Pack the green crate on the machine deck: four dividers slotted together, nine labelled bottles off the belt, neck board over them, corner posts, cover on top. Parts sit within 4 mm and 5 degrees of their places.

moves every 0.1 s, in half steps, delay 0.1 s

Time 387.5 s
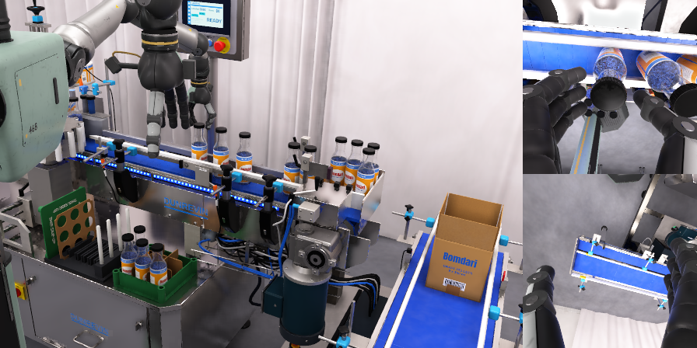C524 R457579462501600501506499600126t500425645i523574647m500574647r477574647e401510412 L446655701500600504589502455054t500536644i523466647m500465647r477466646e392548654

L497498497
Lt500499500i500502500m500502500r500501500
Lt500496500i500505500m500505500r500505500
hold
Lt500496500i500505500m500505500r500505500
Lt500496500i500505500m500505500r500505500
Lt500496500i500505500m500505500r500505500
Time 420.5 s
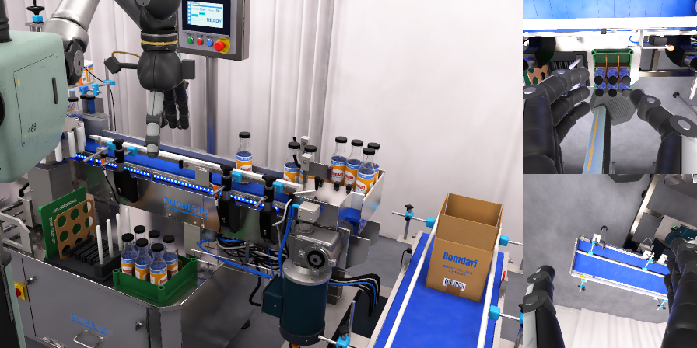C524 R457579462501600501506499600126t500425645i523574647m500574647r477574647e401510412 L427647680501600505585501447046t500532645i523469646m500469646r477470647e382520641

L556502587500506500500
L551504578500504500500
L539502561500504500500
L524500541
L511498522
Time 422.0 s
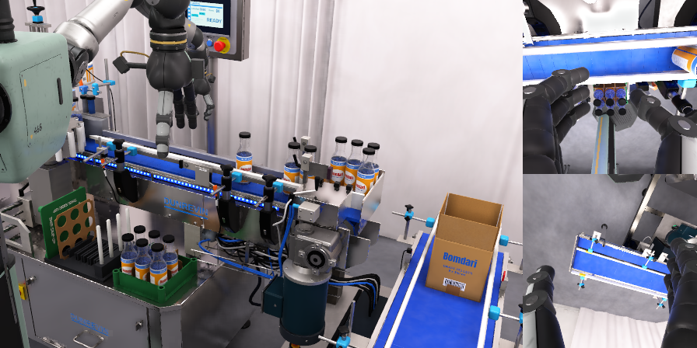C524 R463579461501600501505499600126t500425645i523574647m500574647r477574647e409510409 L446647703501600503583501444046t500532645i523469646m500469646r477470647e403535644

B546477513
B549476514
B553474515
B555473516
B555473516
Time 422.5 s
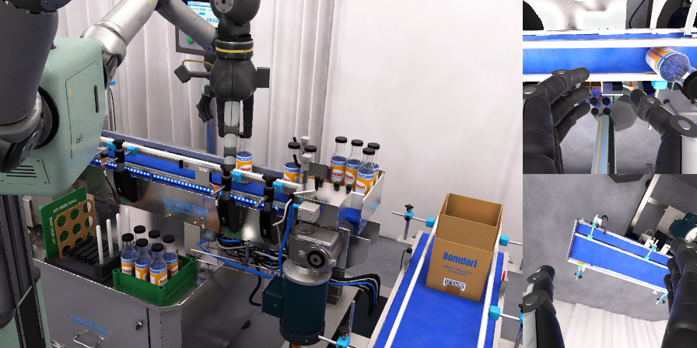C524 R491579452501600501500499600126t500425645i523574647m500574647r477574647e438510398 L462647694500600504585502448046t500532645i523469646m500469646r477470647e421536633

B554473516
B552474515
B550476514
B544479512
B538481511
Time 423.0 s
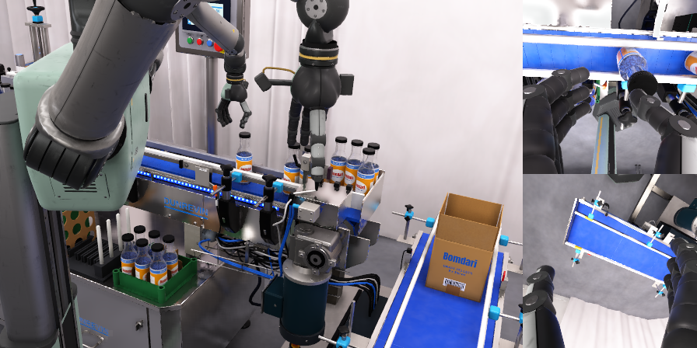C524 R524579445500600501494499600126t500425645i523574647m500574647r477574647e473510388 L480647684500600504588502453046t500532645i523469646m500469646r477470647e443536621

B532484510
B524488507
B516492504
B508496502
hold
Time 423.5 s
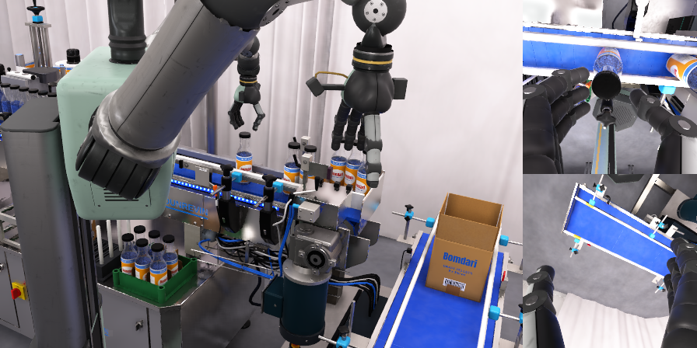C524 R541579442500600501491499600126t500425645i523574647m500574647r477574647e492510383 L491647680500600504590502456046t500532645i523469646m500469646r477470647e454535615

hold
hold
hold
hold
hold
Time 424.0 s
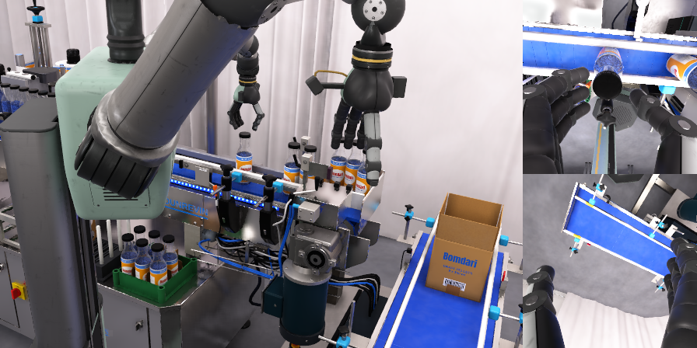C524 R541579442501600501491499600126t500425645i523574647m500574647r477574647e493510383 L490647680500600504590501456046t500532645i523469646m500469646r477470647e455536615

hold
hold
hold
L493502498t500501500i500499500m500499500r500499500
L492508496t500504500i500497500m500496500r500496500
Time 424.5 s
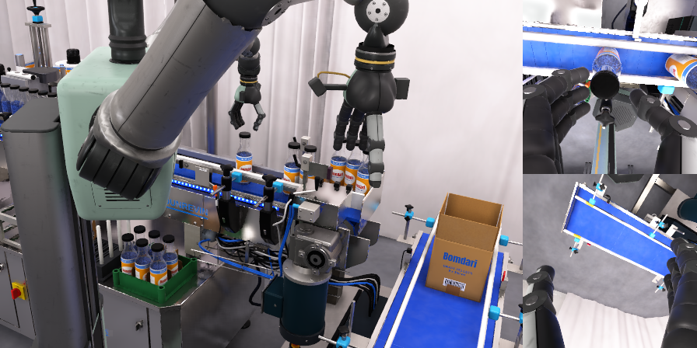C524 R541579442500600501491499600126t500425645i523574647m500574647r477574647e493510383 L490647680500600504590502456046t500532645i523469646m500469646r477470647e455535615

L492514494
L492516494
L492518494
L492520496
L495520497
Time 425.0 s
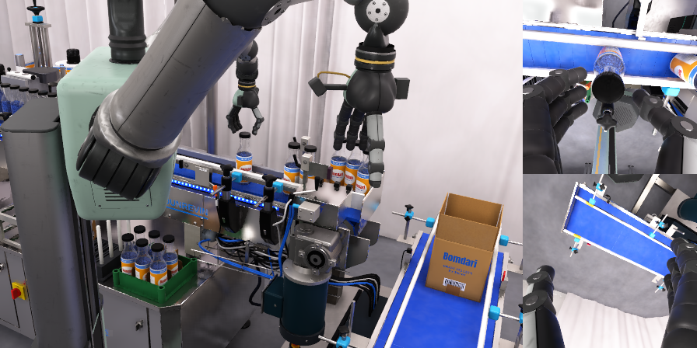C524 R541579442500600501491499600126t500425645i523574647m500574647r477574647e493510383 L489652679500600504590502456053t500536645i523466646m500466646r477466647e454537616

L497516499
L499508498
hold
hold
hold
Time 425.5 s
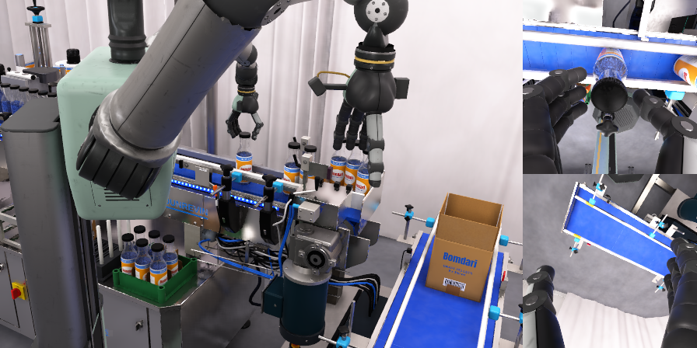C524 R541579442500600501491499600126t500425645i523574647m500574647r477574647e493510383 L489656679500600504590502456053t500536645i523466646m500465646r477466647e455540617

hold
L497498497
L497498497500502500500
L498498494
hold
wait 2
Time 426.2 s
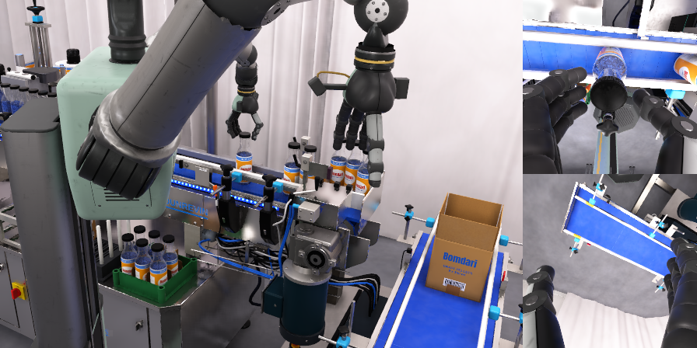C524 R541579442500600501491499600126t500425645i523574647m500574647r477574647e493510383 L489656679500600504589502455053t500536645i523466646m500465646r477466647e455540617

Lt500497500i500503500m500503500r500504500
Lt500495500i500505500m500505500r500505500
L497498499r500505500
Lt500495500i500505500m500505500r500505500
Lt500495500i500505500m500505500r500505500
Lt500495500r500505500
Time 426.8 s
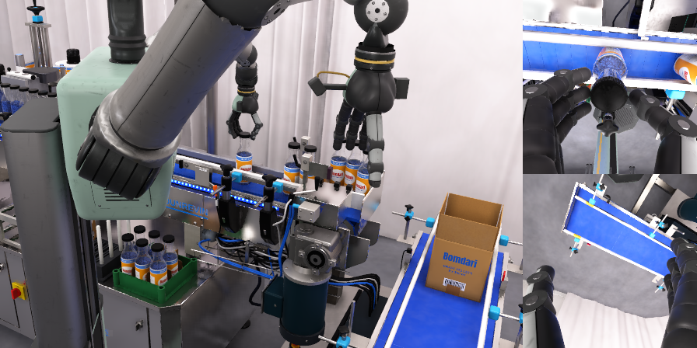C524 R541579442500600501491499600126t500425645i523574647m500574647r477574647e493510383 L489656679500600503589502455043t500531645i523472646m500471646r477472647e455540617

Lt500495500i500504500m500504500r500505500
Lt500499500i500504500m500499500r500505500
Lt500501500i500504500r500505500
Lt500501500i500504500r500505500
Li500504500r500505500
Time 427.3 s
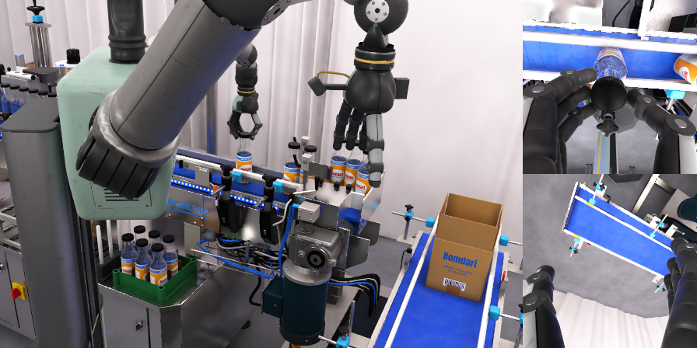C524 R541579442500600501491499600126t500425645i523574647m500574647r477574647e493510383 L489656679500600504589502455040t500529645i523478646m500471647r477479647e455540617

Li500504500r500505500
Li500504500r500505500
Li500504500r500505500
Li500504500r500505500
Li500499500r500505500
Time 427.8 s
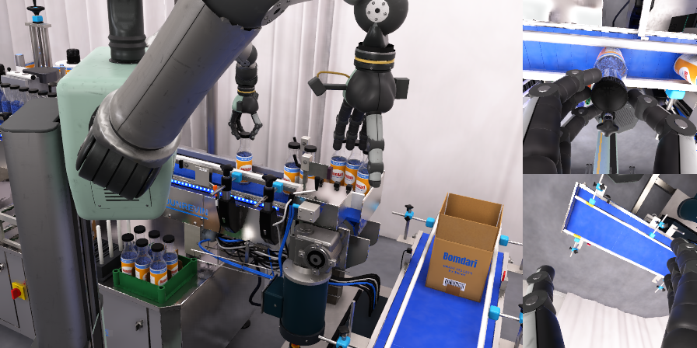C524 R541579442500600501491499600126t500425645i523574647m500574647r477574647e493510383 L489656679500600504589502455040t500529645i523483646m500471647r477486647e455540617

Li500499500r500506500
Lr500506500
Lr500507499
Lt500495499i500502499m500502500r500504498
Lt500485496i500507498m500507499r500507496
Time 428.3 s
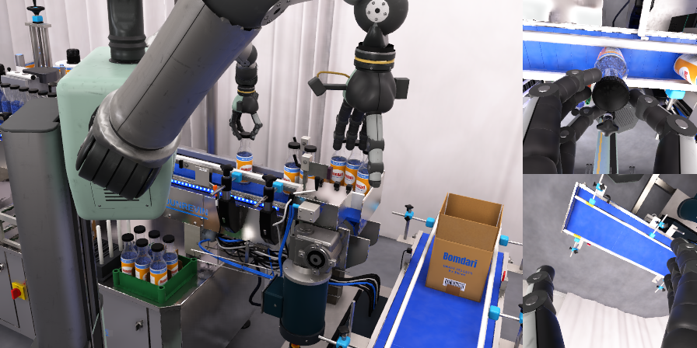C524 R541579442500600501491499600126t500425645i523574647m500574647r477574647e493510383 L489656679500600503589502455041t500530645i523482647m500471646r477492648e455540617

Lt500476492i500511496m500512497r500511494
Li500512496
Lt500484495i500511497m500509498r500509497
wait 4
L497486497
L497470497
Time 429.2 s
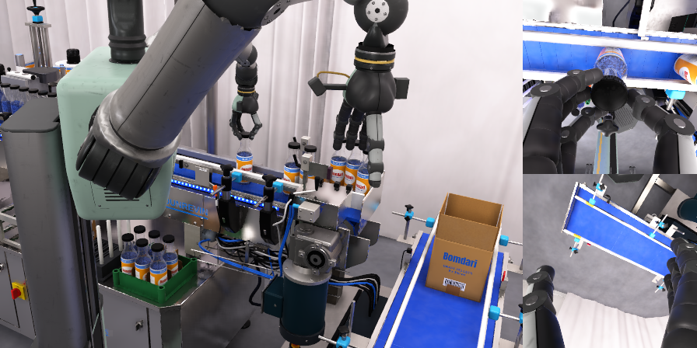C524 R541579442500600501491499600126t500425645i523574647m500574647r477574647e493510383 L489656679500600504589502455035t500526645i523483647m500473646r477494646e455540617

L499444496
L499418496t500483494i500511496m500510498
L489402491t500480493i500513495m500511497r500510495
L470402485501498502500t500478492i500514495m500512497r500511495
L445424474499500504500t500477491m500513496
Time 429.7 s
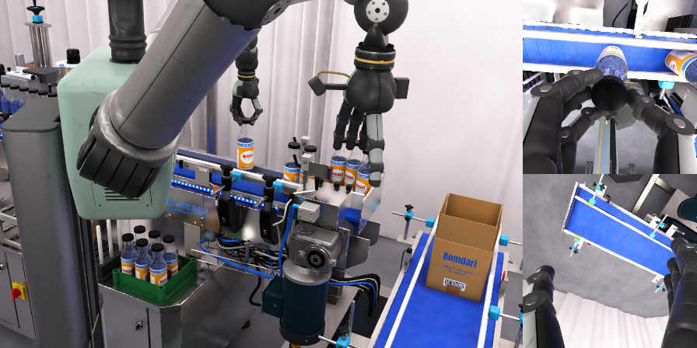C524 R541579442500600501491499600126t500425645i523574647m500574647r477574647e493510383 L488640679500600504589502455035t500526645i523483647m500473646r477494647e452529612

L421450465r500511495
L406474458499500503500
L398488454
L399498456
R499500496 L401506457
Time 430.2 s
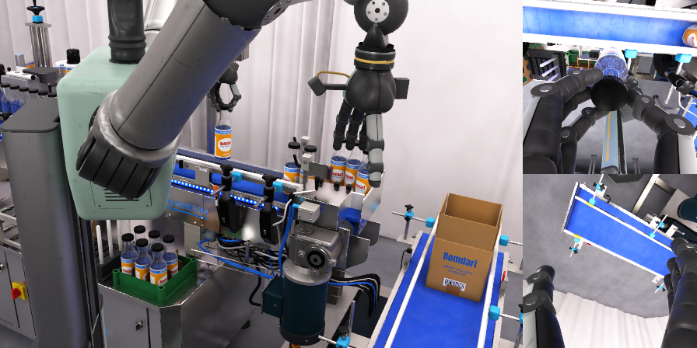C524 R541579442500600501491499600126t500425645i523574647m500574647r477574647e493510383 L467628669498600504589503455034t500526644i523484646m500474646r477494646e438515603

L403520463
L407536474
L410552482i500515494r500509495
L413562487
L419568491
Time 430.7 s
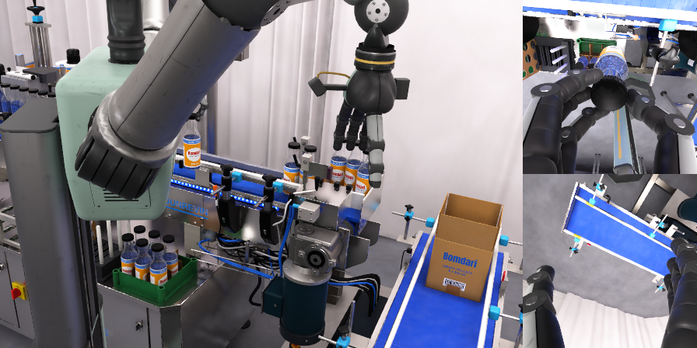C524 R541579441500600501491499600126t500425645i523574647m500574647r477574647e494510383 L441636661498600504589503455034t500526644i523484647m500474646r477495646e425513600

L425574495
L432580497r500507497e474552536
L439584501
L444588504
L447590507
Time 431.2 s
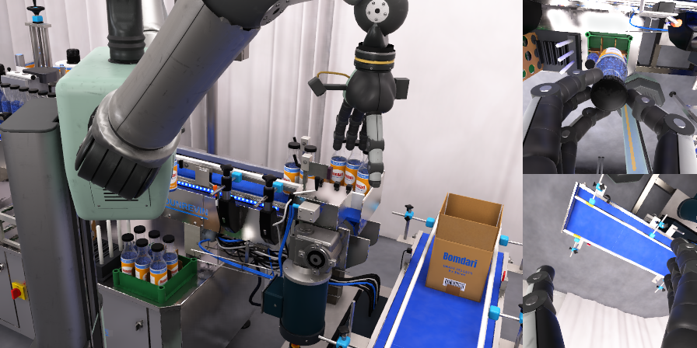C524 R541579442500600501491499600126t500425645i523574647m500574647r477574647e494510383 L422658661498600503589503455034t500525644i523484646m500473646r477496645e418526608

L447590507
L449590506
L452590508502498499500
L457594510m500514496r500506498
L468594513
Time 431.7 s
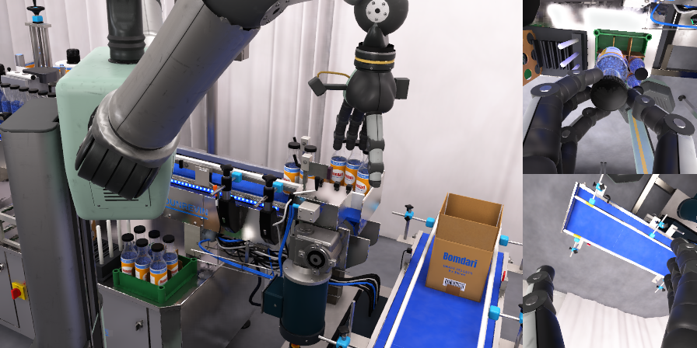C524 R541579442500600501491499600126t500425645i523574647m500574647r477574647e494510383 L408684663498600503590503456034t500525644i523484646m500473646r477496645e417547619

L480594515
L490588514
L493578511
L493560504
L494540500
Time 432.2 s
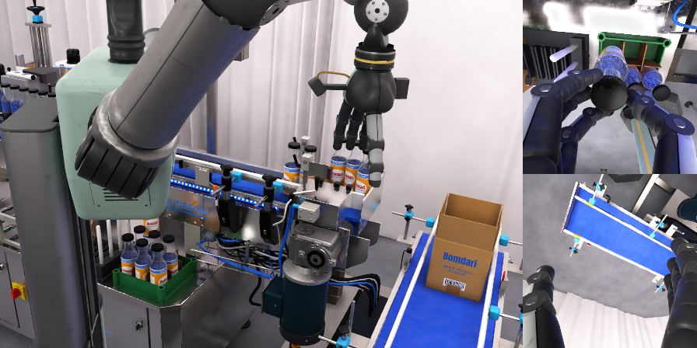C524 R541579442500600501491499600126t500425645i523574647m500574647r477574647e494510383 L403710667498600503590503456034t500525644i523484646m500473646r477496646e424574625

L494522500
L496508499
hold
Li500516493r500505498
hold
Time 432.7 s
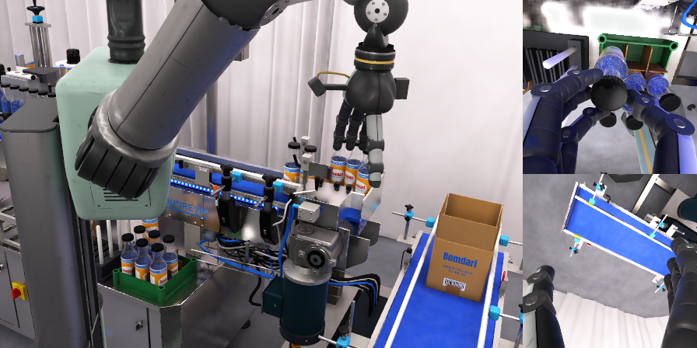C524 R541579442501600501491499600126t500425645i523574647m500574647r477574647e493510383 L402716668498600503590503456034t500525644i523484646m500473646r477496646e427582625

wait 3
L499496498
hold
hold
L497496499
hold
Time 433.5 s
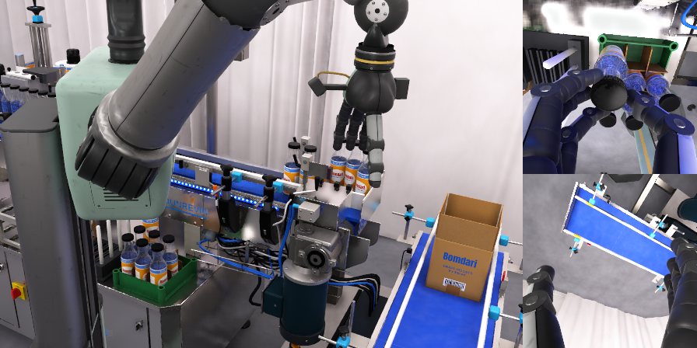C524 R541579442500600501491499600126t500425645i523574647m500574647r477574647e494510383 L402716668498600503590503456034t500525644i523484646m500473646r477496646e427582625

hold
hold
hold
Lt500478492r500504499
L499500498
L503508495502502499500
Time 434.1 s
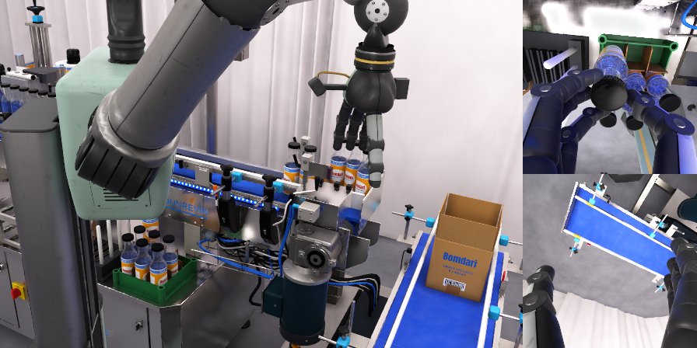C524 R541579442500600501491499600126t500425645i523574647m500574647r477574647e494510383 L402716668498600503590503456034t500525644i523484646m500473646r477496646e427582625

L503516495
L501520497
L499522496
L499524492
L501528489e498528494
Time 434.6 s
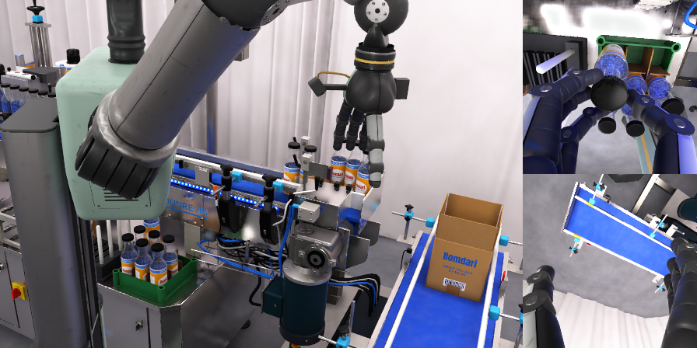C524 R541579442500600501491499600126t500425645i523574647m500574647r477574647e494510383 L403721667498600504590503456034t500525644i523484646m500473646r477496646e429588625

L501532491e496534493
L497536497e496544489
L501550502
L497552503
R497500497 L500544500
